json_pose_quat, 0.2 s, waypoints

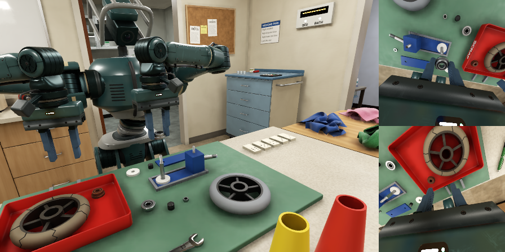R 427 -259 154, -1 0 -100, -26 -97 1, 42. L 463 -33 169, 0 0 -100, 2 -100 0, 32. Base. Camera 970 -215 360, -83 46 -31, 49 87 -5
{"right": {"position": [0.427, -0.259, 0.154], "rotation": [0.003, 0.991, -0.132, -0.002], "gripper": 0.042}, "left": {"position": [0.463, -0.033, 0.169], "rotation": [0.002, 1.000, 0.008, -0.001], "gripper": 0.032}, "base": [0.000, 0.000, 0.000]}

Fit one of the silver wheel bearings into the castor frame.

{"right": {"position": [0.426, -0.259, 0.154]}, "left": {"position": [0.462, -0.034, 0.145], "gripper": 0.000}}
